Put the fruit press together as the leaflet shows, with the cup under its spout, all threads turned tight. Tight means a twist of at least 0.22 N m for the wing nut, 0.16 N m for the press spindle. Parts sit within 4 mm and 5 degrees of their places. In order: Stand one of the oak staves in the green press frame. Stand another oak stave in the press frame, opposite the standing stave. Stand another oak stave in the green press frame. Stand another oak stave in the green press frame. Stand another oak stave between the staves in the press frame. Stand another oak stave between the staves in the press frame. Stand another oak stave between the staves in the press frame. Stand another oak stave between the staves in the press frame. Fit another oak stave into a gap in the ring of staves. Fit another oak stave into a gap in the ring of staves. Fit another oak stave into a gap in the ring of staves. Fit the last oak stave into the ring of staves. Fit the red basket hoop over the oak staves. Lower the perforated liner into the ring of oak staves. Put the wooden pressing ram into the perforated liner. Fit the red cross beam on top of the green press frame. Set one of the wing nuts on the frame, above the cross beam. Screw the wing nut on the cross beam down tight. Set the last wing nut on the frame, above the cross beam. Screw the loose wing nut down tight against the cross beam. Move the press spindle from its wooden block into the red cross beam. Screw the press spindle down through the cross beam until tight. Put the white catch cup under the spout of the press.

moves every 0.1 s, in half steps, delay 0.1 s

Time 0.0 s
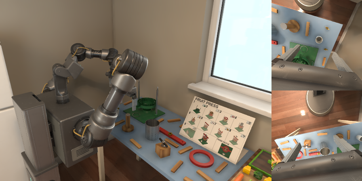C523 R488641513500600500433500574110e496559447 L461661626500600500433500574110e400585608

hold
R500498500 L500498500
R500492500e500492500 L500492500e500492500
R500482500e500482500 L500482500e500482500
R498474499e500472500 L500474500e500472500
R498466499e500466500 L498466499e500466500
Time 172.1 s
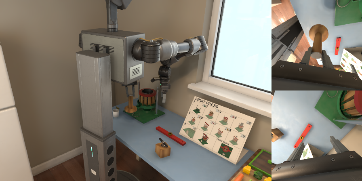C523 R553674594500600500510500599080e601571575 L493656596511591460596500527034e471576681

R525586427501552498493e531594416 L550410589498506499500e444398544
R525586427500552500500e526592404 L558434604498504499500e435424539
R524588428500552500494e521586397 L565452615498504499500e441444529
R525586427500550500500 L568472621500504500500e459464518
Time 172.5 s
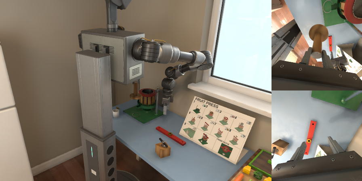C523 R557689581500600500541500591067e605585562 L503643613510591459597500524034e463562687

R527584428503548500495 L570482622501504498500e474474509
R523574436502546501500 L568492621501504498500e492478501
R520564446500540500500 L568492621501504498500e508478494
R512558461500530500500 L562498610e522484487
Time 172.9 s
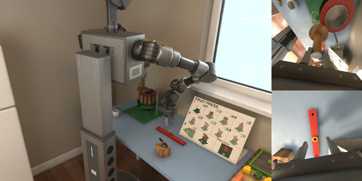C523 R563707566500600500571500571062e607600540 L518639640508591459598500520034e457554690

R509556474500518500500 L552506594500502500500
R504552485 L534524562500502500500
R502546494501502498497 L517538533
R498528499503500500497 L504534508
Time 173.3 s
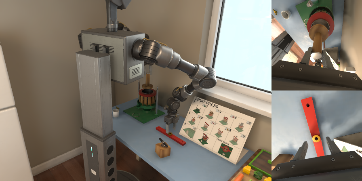C523 R564718562500600500576500565062e605606536 L526643654508590458598500519034e462556687

R498510499
R497500500500500500500
hold
hold
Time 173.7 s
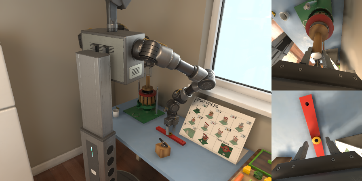C523 R564719562500600501577499564059e604607536 L526645654508591459598500519034e462557687

hold
R500498500
hold
hold
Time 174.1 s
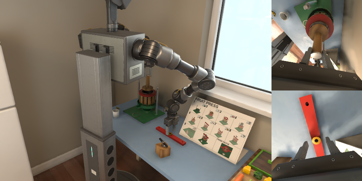C523 R564719562500600501577499564059e604607536 L526645654508591458598500519034e462557687

hold
hold
R500516500 L499516502
R498530499 L500532503
R498538499499500502500 L499536502498500499500
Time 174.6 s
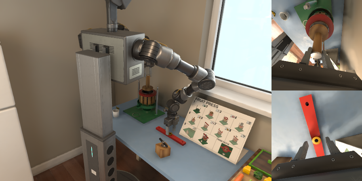C523 R564721562500600500576499564059e603608536 L526647654508591459598500519034e463559687

R499530502 L500526500
R500518500 L499514502
hold
hold
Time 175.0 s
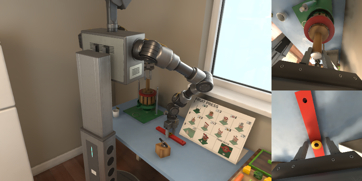C523 R564726562500600500577500564059e602611537 L526652654508590458598500519034e463562687

R500500500500500500460 L498498499
R500500500500500500460
R500500500500500500460
R500500500500500500460
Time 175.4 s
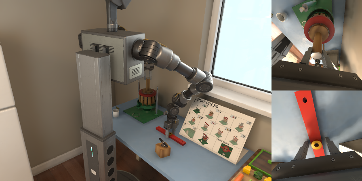C523 R564726562500600500577500564043e602611537 L526652654508590458598500519034e463562687

R498500499500500500464
hold
hold
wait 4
L500520500
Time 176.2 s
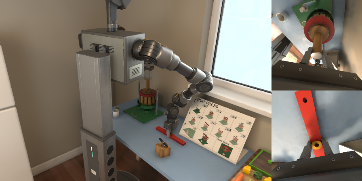C523 R564726562500600500577500564034e602611537 L526652654508590458598500519034e463562687

L500542500
L498560499
L500562500
L498566499
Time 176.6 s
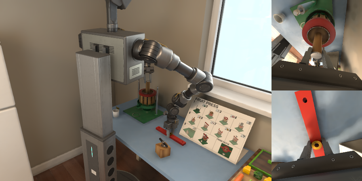C523 R563726562500600500577500564034e602611537 L526662654508590458598500519034e464569686

L500564500
L500562500
L500556500
L497544500
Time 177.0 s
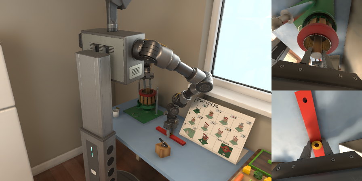C523 R563726562500600500577500564034e602611537 L526675654508590458598500519034e466578684

L498530499e511516493
L500514500
L500504500
hold
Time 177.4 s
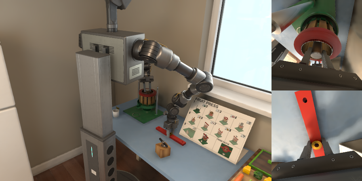C523 R563726562500600500577500564034e602611537 L526679654508590458598500519034e468580683

hold
R499476502 L500502500500500500522
R495452503
R476430516
R454422527
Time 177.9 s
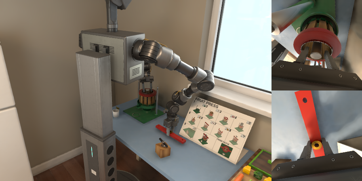C523 R562719563500600500577500564034e604607537 L526679654508590458598500519056e467580683

R428420541e493484573 L497498500
R417424545e480488601 L496494502
R411428550 L499472502
R411428550 L496448499
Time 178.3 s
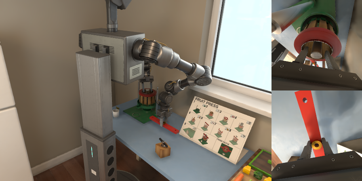C523 R549705570500600500577500564034e602605549 L526678654508590458598500519056e467580683

R411428550 L478444492504500501500
R409426552 L449458483506498502500
R412426554501498498500e416452649 L415488473509496505500
R417426558e411428645 L389516467512494505500
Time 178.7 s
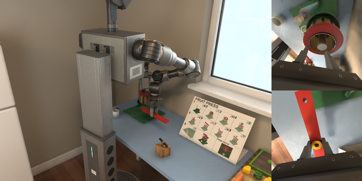C523 R532691580499600500577500564034e592602575 L520669652508592461598500520056e462573687

R426424569e410406631 L375532459513494506500
R437424578e421396603 L371536457513494506500
R455428585e445402569 L376534458513494506500
R468430593e464414543 L373534455515494504500
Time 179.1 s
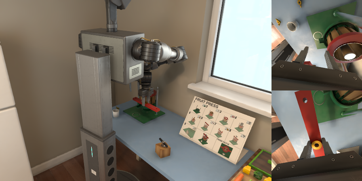C523 R517675597501600500576499565034e572581603 L492676643506596471597501525056e446577694

R484434599e483424523 L373534455515494504500
R496436604e492434512 L374534457515494504500
R511442608e498440506 L376540458513492506500e453562497
R521448609e497448503 L377544459515492504497e445580490
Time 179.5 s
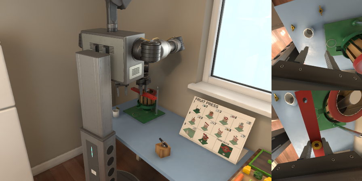C523 R516663617500600500576500565034e569568607 L467683635504598481595501530056e436585695

R529452611e495452503 L377550459516492506500e433602480
R530454607e490458505 L385556463516494506500e432602472
R532454605e482462509 L399570467515494504497e420606461
R531456602e475466511 L418582476516494503492e418596457
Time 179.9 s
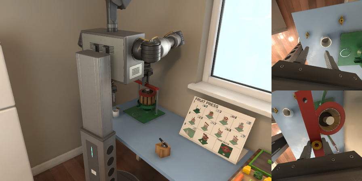C523 R521655636500600500576500565034e568561607 L446693628502600490594502534050e426600691

R526468587 L439594482514494502500e421582454
R520482569 L456600487512494502500e429566453
R513510540 L472592492509496502500
R507526516 L488570498
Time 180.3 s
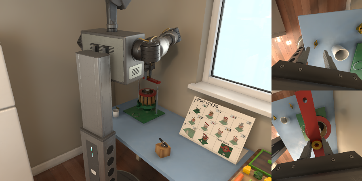C523 R525650653500600500576500565034e563556610 L435712624500600499592500538045e410618683

R503524503500498500500 L500538500
R503510500
L501500498
hold
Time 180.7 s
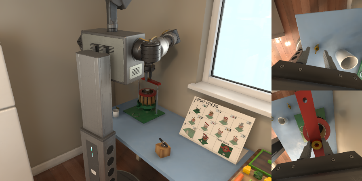C523 R526654654500600500575500566034e561559611 L434719624500600500592500538045e406622679

hold
hold
R500510497 L502514501500502500500
R501522496498500499500 L502530501500504500500
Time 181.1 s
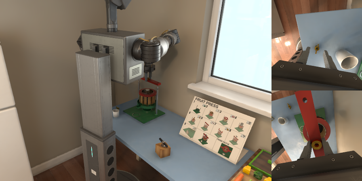C523 R526654654500600500575500566034e561559611 L434719624500600500592500538045e405622679

R500528497 L500538500
R498520499 L500532500
R498510499 L500518500
hold
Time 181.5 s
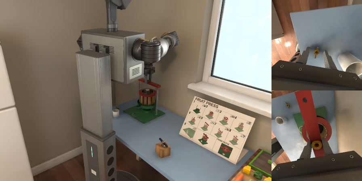C523 R526659654501600499575500566034e560563612 L434726625500600500593500537045e405624677

L501500498
L501500498500500500460
L500500500500500500460
L500500500500500500460
hold
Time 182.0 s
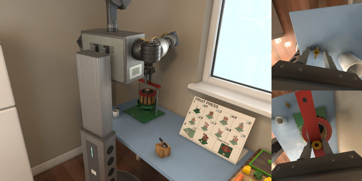C523 R526659654501600500575500566034e560563612 L434726625500600500593500537045e405625677

hold
L498498499500500500465
hold
hold
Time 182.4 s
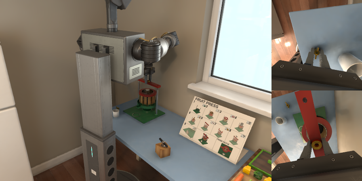C523 R526659654501600500575500566034e560563612 L434726625500600500593500537017e405624677

hold
hold
L501500498
hold
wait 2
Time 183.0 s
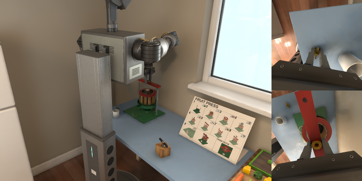C523 R526659654501600500575500566034e560563612 L434726624500600500593500537017e405625677

R501514498
R501528498
R500530497
R500528500
R500530500
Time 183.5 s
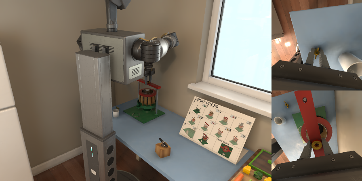C523 R526661654501600500575499566034e560564612 L434726624500600500593500537017e405624676

hold
hold
R500514500
R500500500
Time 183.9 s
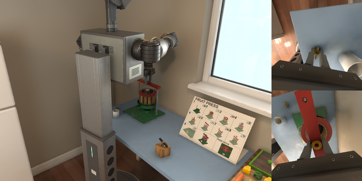C523 R526661654501600500575499566034e560564612 L434726624500600500593500537017e405625676

R500496500
R499496502
hold
R498498499
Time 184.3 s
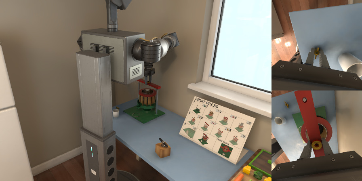C523 R526661654500600499576500566034e560564612 L434726625500600500593500537017e405625677

R500502500
R500506500
R500504500
L500500500
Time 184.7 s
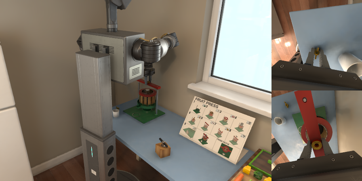C523 R526662654501600499575500566034e560565612 L434726624500600500593500537017e405625677

hold
hold
R500508500
R500520500
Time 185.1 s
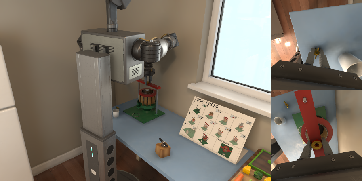C523 R526662654501600500575500566034e560565612 L434726624500600500593500537017e405625677

R500518500
hold
hold
hold
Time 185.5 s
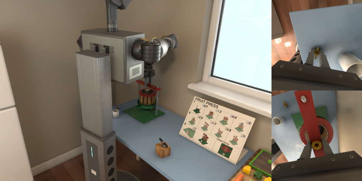C523 R526665654501600500575500566034e559567612 L434726624500600500593500537017e405625677

hold
R500502497500500500520 L502472501
L507442504500502500500e513474522
L530420520500508500500e543460536
L557412538499516502500e574450542
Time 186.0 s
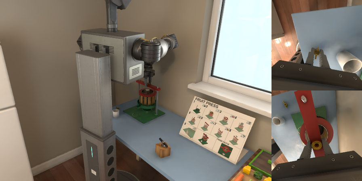C523 R526665654501600500575500566038e559567612 L435721625501600500593499536017e405622678

L578408553499522502500e595436546
R503496503 L586410559502524501500e599424544
R502484501 L587412561502524501500e593416539
R500466500 L587412561502524501500e581412534
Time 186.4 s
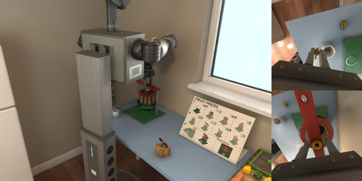C523 R526665654501600500575500566054e559566612 L450701635501600500598499522017e425606689

R502450494 L586410559500524500500e566408527
R508442494500498500500 L587410558500524500500
R515452489500490500500 L589410559500524500500
R520470486499480502500 L587414558500524500500
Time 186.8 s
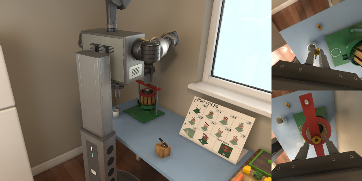C523 R527656653501600500575500566054e561561611 L465685646501600500600499507017e434592693

R530480480499464502500 L587412558500524500500e540404508
R540484474500450500500 L587410558500524500500e544390503
R551486465500438500500 L587412558500522500500e542398496
R558486460502434501500 L587412558500522500500e532414493
